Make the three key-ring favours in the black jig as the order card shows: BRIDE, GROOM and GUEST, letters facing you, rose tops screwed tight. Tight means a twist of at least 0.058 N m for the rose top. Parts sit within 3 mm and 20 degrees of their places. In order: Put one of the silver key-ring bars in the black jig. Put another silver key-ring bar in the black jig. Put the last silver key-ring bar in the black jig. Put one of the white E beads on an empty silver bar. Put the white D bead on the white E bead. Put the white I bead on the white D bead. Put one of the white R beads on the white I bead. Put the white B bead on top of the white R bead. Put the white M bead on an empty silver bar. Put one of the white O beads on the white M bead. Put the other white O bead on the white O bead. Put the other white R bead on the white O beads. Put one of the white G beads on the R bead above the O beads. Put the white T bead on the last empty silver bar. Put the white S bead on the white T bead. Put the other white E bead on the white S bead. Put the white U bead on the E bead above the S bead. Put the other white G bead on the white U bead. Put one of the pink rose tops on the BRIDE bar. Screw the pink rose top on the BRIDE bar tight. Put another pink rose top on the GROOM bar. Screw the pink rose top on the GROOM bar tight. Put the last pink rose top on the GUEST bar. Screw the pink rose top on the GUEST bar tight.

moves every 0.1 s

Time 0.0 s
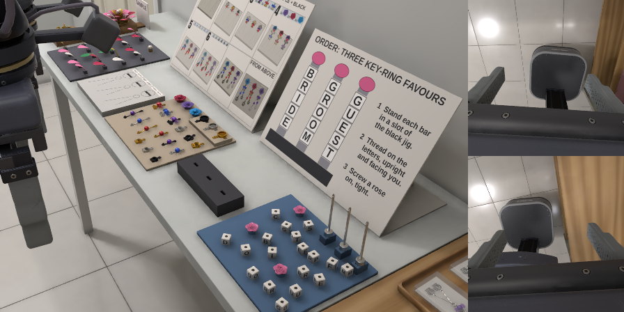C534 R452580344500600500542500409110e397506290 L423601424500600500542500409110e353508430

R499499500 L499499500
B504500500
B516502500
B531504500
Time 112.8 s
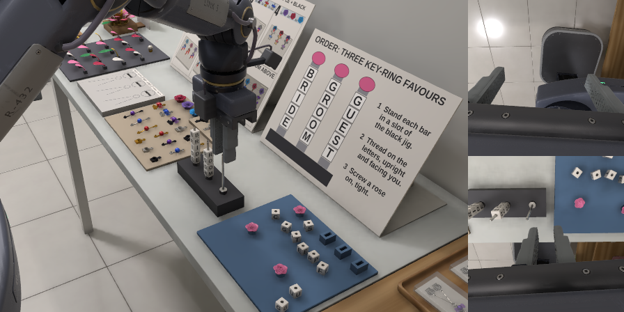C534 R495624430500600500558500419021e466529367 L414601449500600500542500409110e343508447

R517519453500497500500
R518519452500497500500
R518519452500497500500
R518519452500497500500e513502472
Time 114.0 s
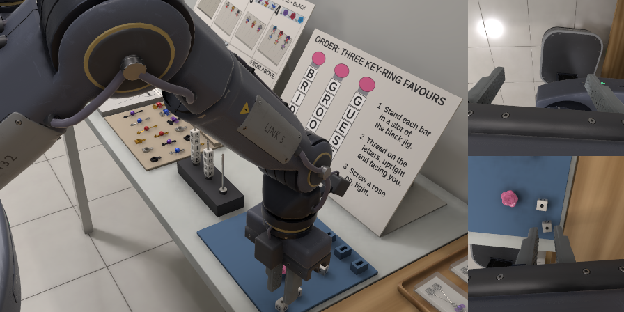C534 R516647376500600500568500427021e478532337 L414601449500600500542500409110e343508447

R501500497
hold
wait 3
R498499500
R498499501
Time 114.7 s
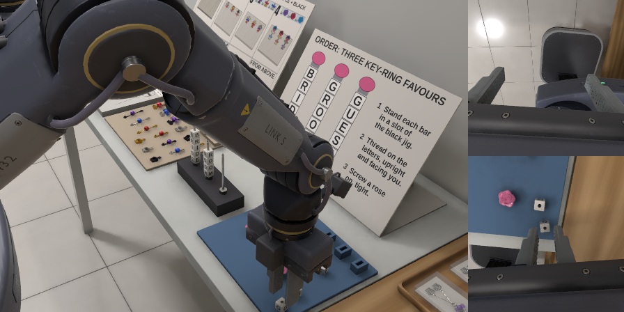C534 R517647375500600500568500426021e478532337 L414601449500600500542500409110e343508447

hold
hold
hold
R499506500500499499500
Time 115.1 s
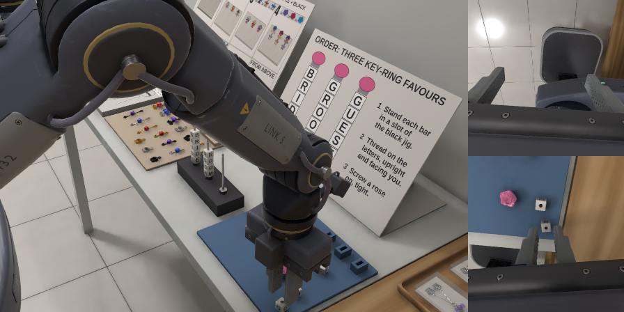C534 R517647376500600500568500426021e478532337 L414601449500600500542500409110e343508447

R499513500
R499515499
R500511499
R500505500500500500500
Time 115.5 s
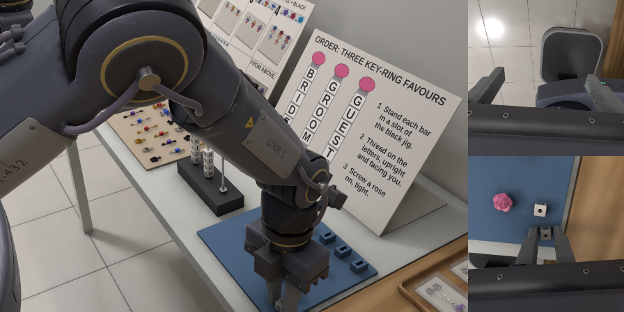C534 R517652376501600500568500427021e480535338 L414601449500600500542500409110e343508447

R499501500
hold
R499500499500500500487
hold
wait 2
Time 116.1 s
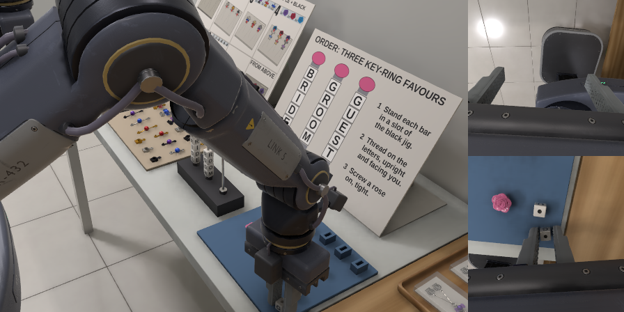C534 R517653376500600500568500427014e480535339 L414601449500600500542500409110e343508447

hold
hold
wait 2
R499489501
R498478504
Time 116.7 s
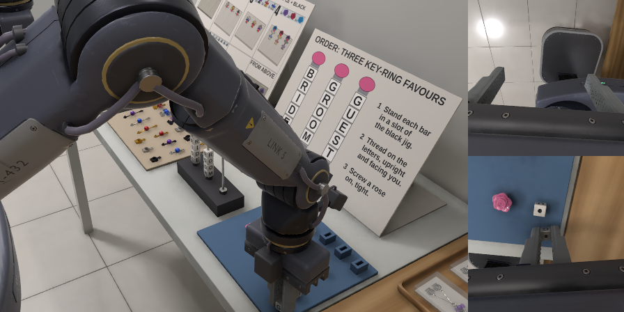C534 R517653376500600500568500427014e480534338 L414601449500600500542500409110e343508447

R494465512
R490458521500501500500
R486461533500502500500
R483470542500502500500
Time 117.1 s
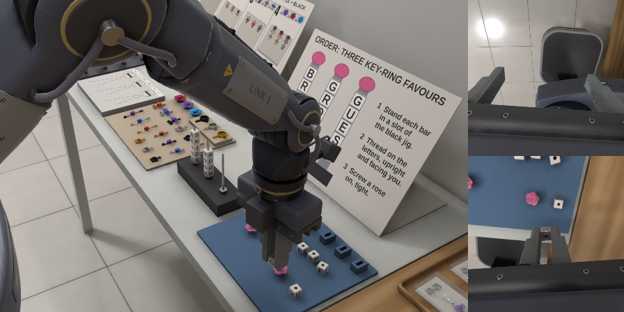C534 R513636385501600500567500426014e473527340 L414601449500600500542500409110e343508447

R481480547500502500500
R480486549500502500500
R479490550500502500500
R478490550501502500500e497506529
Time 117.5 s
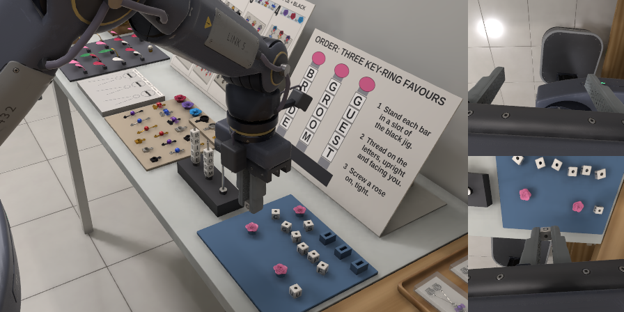C534 R506629403501600499565499424014e469526352 L414601449500600500542500409110e343508447

R478491551501503500500
R479491551
R479491551500502500500
R479490550500502500500
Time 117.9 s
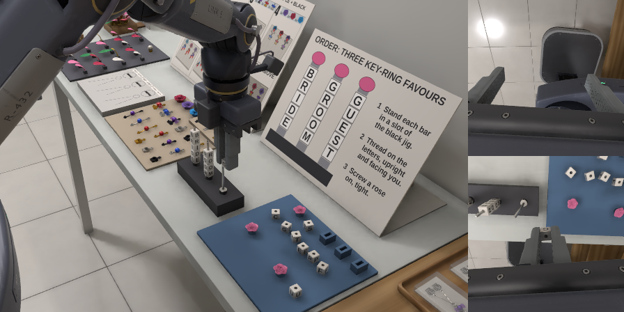C534 R495625428500600500562500422014e466529366 L414601449500600500542500409110e343508447

R481491546500502500500
R482492542501502500500
R487495531501502500500
R492496518
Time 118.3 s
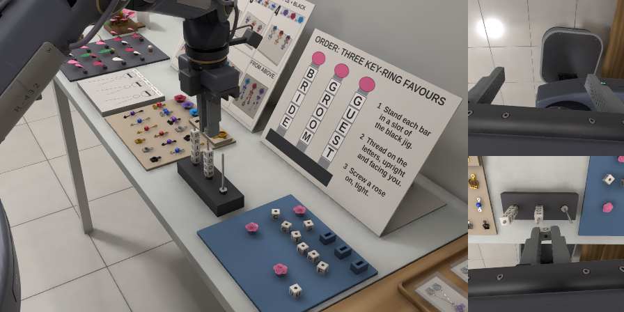C534 R488622446500600500560500420014e462534378 L414601449500600500542500409110e343508447

R496498507
hold
hold
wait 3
R500499498
